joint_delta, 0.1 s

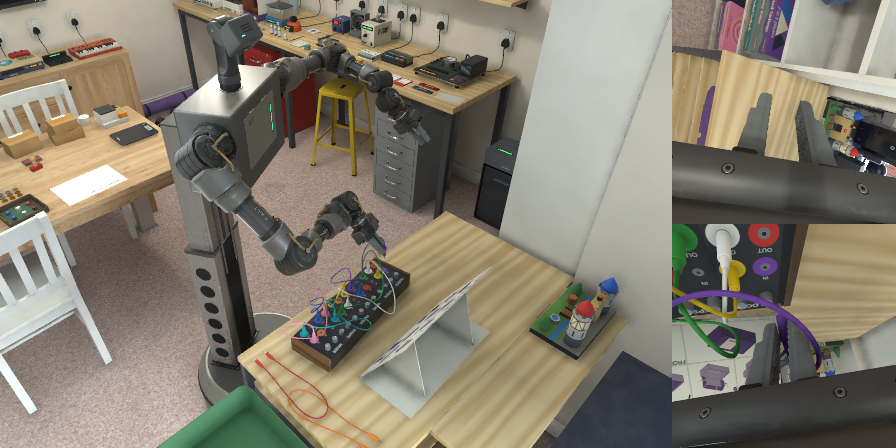R joints 40 4 -82 90 -3 -88 91, 515 37 944, 64 -5 -77, 11 99 3, 10. L joints 69 78 -82 109 -36 -27 -4, 574 500 1126, 71 0 -71, 66 -34 66, 24. Torso joints 924. Base. Camera 755 -1297 2115, -23 75 -62, 96 28 -2

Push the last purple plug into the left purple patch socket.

R500505470468513538516490 L500500500499500500500500 B500500500
